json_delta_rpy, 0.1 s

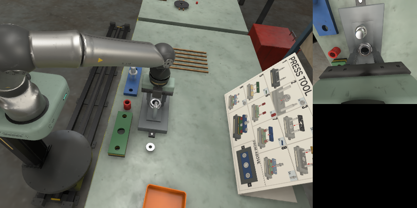R 570 28 49, 0 0 -100, 100 0 0, 44. Base. Camera 558 -449 649, 2 61 -79, 99 9 9

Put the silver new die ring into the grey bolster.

{"arm": {"grip": 0.51}}
